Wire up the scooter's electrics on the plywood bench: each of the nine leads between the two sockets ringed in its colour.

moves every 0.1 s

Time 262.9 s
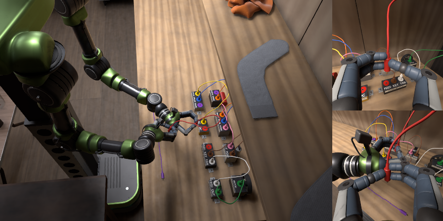C555 R503756401569550552563494422005t500488626i512510630m488511630e394744385 L532763411598503478478507403003t500510624i512491630m488489630e409745484

R499499501
hold
hold
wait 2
L499499502
hold
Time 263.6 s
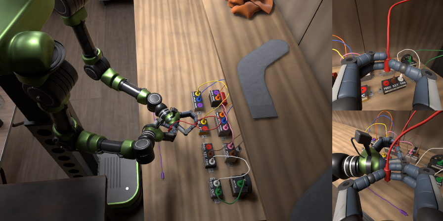C555 R503756402569550552562495422005t500488626i512510630m488511630e394744385 L532763411597502478478507403003t500510624i512491630m488489630e409745484

hold
hold
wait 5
R498503500e500503500 L499503500e501503500
R498510500e500510500 L499509500e501510500
R499519501e500519500 L499518500e500519500
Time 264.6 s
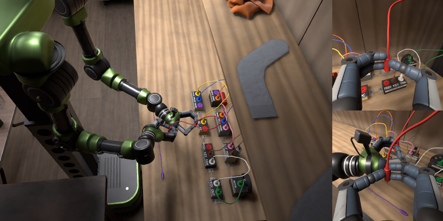C555 R502757401569550552562495422005t500488626i512510630m488511630e394745385 L532764411597502478478507403003t500510624i512491630m488489630e409746484

R499527501e500525500 L499527500e501525500
R499533501e499528500 L499533501e501528499
R499533500e499529500 L499534501e501529499
R499531500e500529500 L499531501e501529500
R499529500e500529500 L499530500e501529500
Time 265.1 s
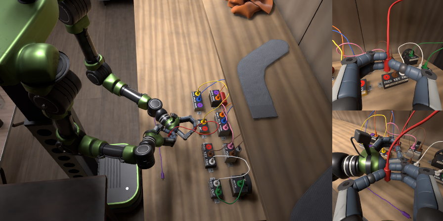C555 R503767402569550552562495422005t500488626i512510630m488511630e394755385 L532775411597502478478507403003t500510624i512491630m488489630e409756484

R499529501e500529500 L499529500e500529500
R499528501e500529500 L499528500e500529500
R499527501e500529500 L499527500e500529500
R499525500e501529500 L499525501e500529500
R499521500e502529500 L499521501e499529501
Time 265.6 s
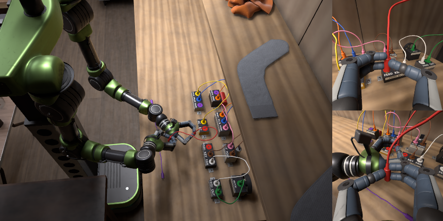C555 R503780402569550552562495422005t500488626i512510630m488511630e394766385 L532787411597502478478507403003t500510624i512491630m488489630e409767484

hold
hold
Lt500480485m500522484
hold
hold
